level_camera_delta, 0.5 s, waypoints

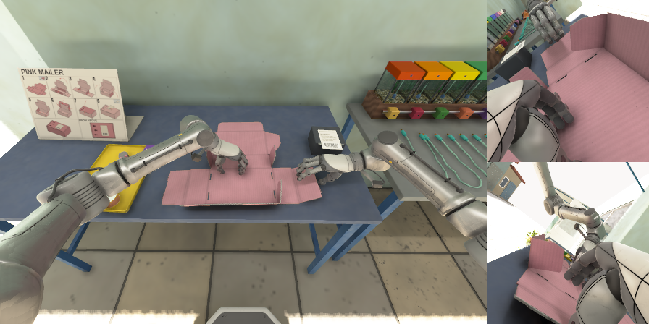R 236 588 439, -56 83 1, -83 -56 1, 74, tips 11 6 134, 25 96 135, 7 96 135, -11 97 131. L -47 612 502, 0 100 1, -100 0 -9, 53, tips 13 -16 134, 25 -85 135, 6 -86 135, -11 -86 131. Base. Head 0 48. Camera 631, 0 74 67, 100 0 0

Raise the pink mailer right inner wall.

R444490500500501505501t500500500i500500500m500500500r500500500 L499510499499500499498t500497500i499501501m500500500r500500500 B500500500 E501500
